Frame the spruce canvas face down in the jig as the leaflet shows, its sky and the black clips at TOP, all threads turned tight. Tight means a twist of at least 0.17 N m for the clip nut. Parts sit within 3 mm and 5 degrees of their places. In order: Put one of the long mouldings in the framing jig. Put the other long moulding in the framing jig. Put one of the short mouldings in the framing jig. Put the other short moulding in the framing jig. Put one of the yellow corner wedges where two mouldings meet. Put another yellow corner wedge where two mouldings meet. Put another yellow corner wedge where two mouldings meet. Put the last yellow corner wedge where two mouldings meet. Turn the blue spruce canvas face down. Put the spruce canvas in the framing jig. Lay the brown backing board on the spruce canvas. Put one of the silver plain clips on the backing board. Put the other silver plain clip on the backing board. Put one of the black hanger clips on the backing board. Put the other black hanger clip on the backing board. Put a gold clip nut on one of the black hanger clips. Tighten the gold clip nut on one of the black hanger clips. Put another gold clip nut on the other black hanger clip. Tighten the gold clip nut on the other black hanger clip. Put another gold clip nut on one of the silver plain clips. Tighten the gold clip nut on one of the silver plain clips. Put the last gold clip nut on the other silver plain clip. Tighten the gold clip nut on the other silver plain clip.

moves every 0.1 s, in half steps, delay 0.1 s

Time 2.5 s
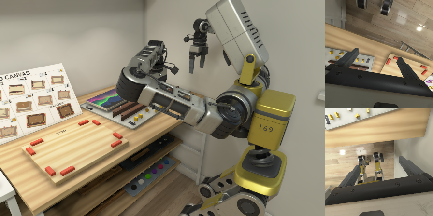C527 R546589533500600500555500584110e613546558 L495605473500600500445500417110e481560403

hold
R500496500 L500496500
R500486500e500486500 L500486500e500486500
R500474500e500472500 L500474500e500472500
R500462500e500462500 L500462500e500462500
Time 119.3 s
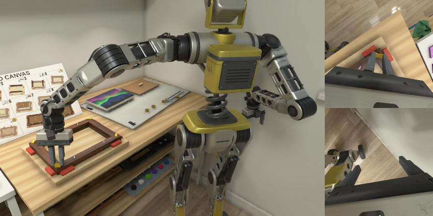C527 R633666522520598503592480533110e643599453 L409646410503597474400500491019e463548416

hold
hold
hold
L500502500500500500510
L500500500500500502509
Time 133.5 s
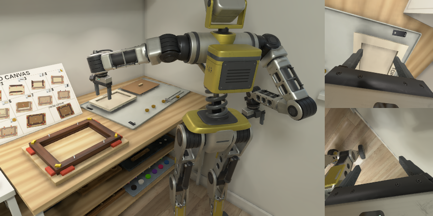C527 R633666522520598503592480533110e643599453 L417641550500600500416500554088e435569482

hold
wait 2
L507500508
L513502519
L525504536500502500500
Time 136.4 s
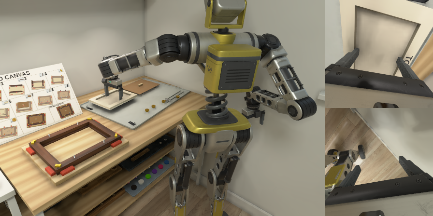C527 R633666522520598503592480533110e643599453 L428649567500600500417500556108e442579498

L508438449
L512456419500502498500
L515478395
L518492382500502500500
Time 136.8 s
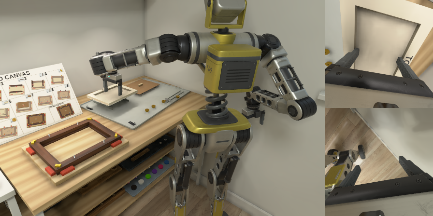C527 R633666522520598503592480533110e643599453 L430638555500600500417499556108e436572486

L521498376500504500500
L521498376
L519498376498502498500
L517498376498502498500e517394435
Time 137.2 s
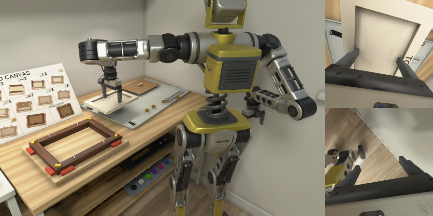C527 R633666522520598503592480533110e643599453 L434637529499600501419499558108e433554465

L515498377498504498500
L515496377
L511496375500504500500
L507496377500504500500
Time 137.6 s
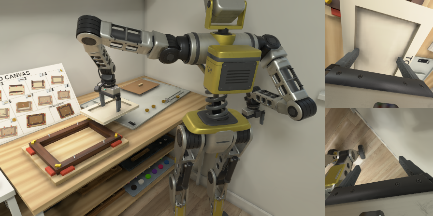C527 R633666522520598503592480533110e643599453 L438637503500600500420500560108e438532454

L497496380498504500500
L490496386498506498500e532450476
L485500403498506498500
L484504423500504500500
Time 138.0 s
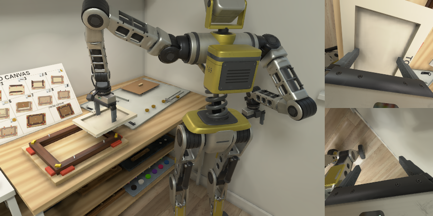C527 R633666522520598503592480533110e643599453 L437636478500600500422500563108e446517448

L490512451
L496514474498502500500
L499510490498502500500
hold
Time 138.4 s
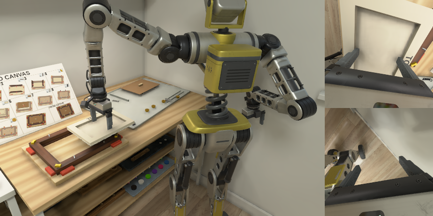C527 R633666522520598503592480533110e643599453 L435639469500600500424500565108e448516446

hold
hold
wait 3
L492498495
L479498487
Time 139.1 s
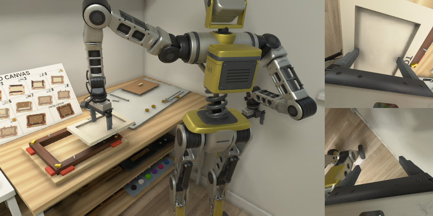C527 R633666522520598503592480533110e643599453 L435639468500600500424500565108e448516446

L458498479500500502500
L444496470500500504500
L435496463
L431496461500500504500
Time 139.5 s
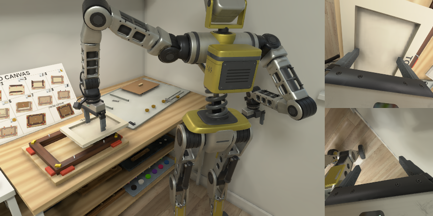C527 R633666522520598503592480533110e643599453 L426638463498600500424499565108e449518441

L431498463
L435500465500500504500
L450512472
L469522482
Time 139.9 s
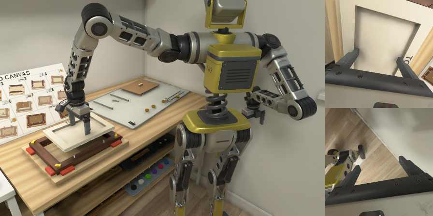C527 R633666522520598503592480533110e643599453 L413638456496600500424497565108e450523437

L485528493
L494526498
L500522498
L500516500
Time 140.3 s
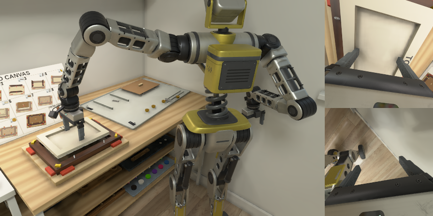C527 R633666522520598503592480533110e643599453 L409644454496600500424497565108e447529437

L504508502
L510502501
L512500499
L510498499
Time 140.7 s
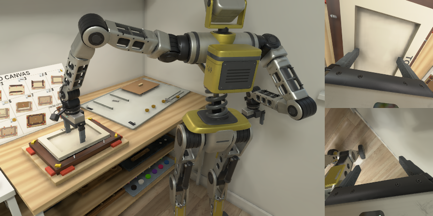C527 R633666522520598503592480533110e643599453 L410646454496600500424497564108e446530438

hold
hold
L502500500
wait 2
L502504500500500498500
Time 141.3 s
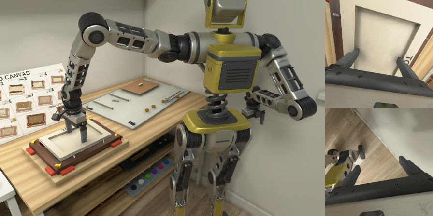C527 R633666522520598503592480533110e643599453 L411646454496600500424496564108e447529438

L502508502500500494500
L502510502500500494500
L502510500500500494500
L500514500
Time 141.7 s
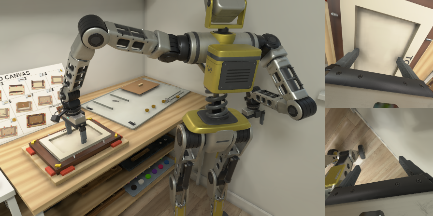C527 R633666522520598503592480533110e643599453 L411648454499600500424499564108e446531438

L500518500
L498518500
L498512500
L498506500
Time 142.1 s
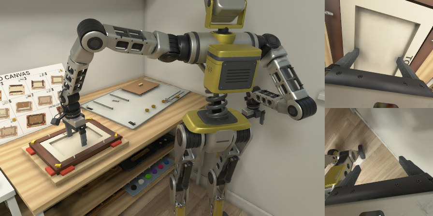C527 R633666522520598503592480533110e643599453 L411651454500600500424500564108e444534439

hold
hold
L500500500500500500490
L500498500500500500490
L500498500500500500490
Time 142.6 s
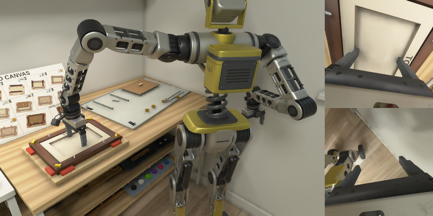C527 R633666522520598503592480533110e643599453 L410651454500600500424500565106e444534439

L500498500500500500494
hold
hold
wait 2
L500488500
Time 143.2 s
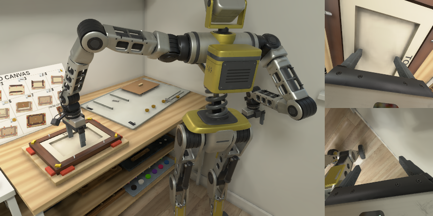C527 R633666522520598503592480533110e643599453 L410651454500600500424500565092e444534439

L500474500
L502458500
L500450500
L500456500
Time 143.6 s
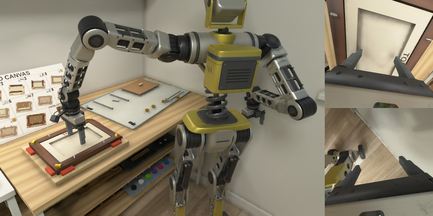C527 R633666522520598503592480533110e643599453 L411646454500600500424500565092e446530437

L500472500
L500488502
hold
hold
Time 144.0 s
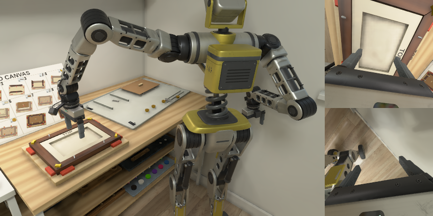C527 R633666522520598503592480533110e643599453 L411639454500600500424500565092e449526435

L500500500
B500500499
B500500493
B500500482
B500500469
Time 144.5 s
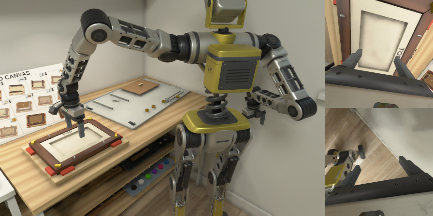C527 R633666521520598503593480531110e642599452 L410639456500600500425500566092e449526436

L500500502 B500500457
L500500504 B500500446
R502500498 B500500437
L500500502 B500500430
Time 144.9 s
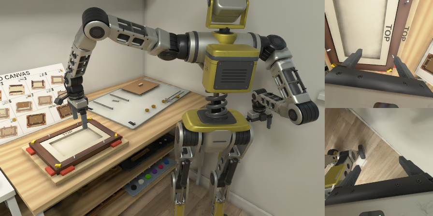C527 R640666509520598500597480516110e637598439 L409639482500600500436500577092e444526456

B500500426
B500500423
B500500422
B500500424
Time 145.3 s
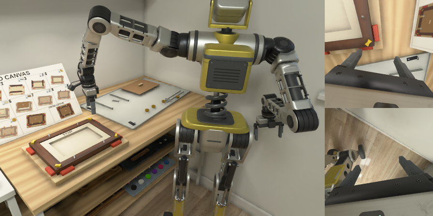C527 R644666494519598496598480497110e630598427 L413639512500600500453500588092e442526477

B500500429
B500500435
B500500443
B500500453
